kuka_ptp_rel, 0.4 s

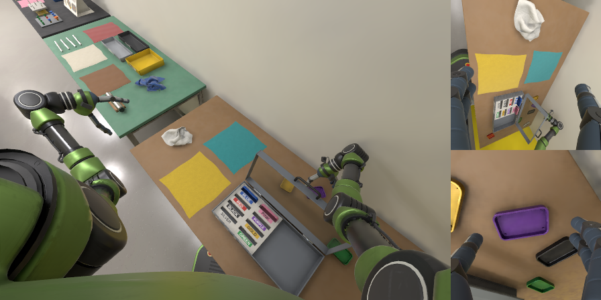R joints 24 31 47 25 -107 60, 534 -392 910, -18 -8 -98, 21 -98 5, 115, tips 0 -67 146, 12 65 147, -12 66 147. L joints 55 34 85 75 -102 130, 525 552 1229, 31 -45 -84, 78 -39 49, 126, tips 0 75 145, 12 -74 147, -12 -74 147. Torso joints 804. Base. Camera 103 14 1796, 52 10 -85, 19 -98 0

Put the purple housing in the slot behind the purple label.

R: PTP_REL {A1 -0.22, A2 0.78, A3 -3.87, A4 -1.50, A5 0.90, A6 -2.53}
R: GRIP(114.6)
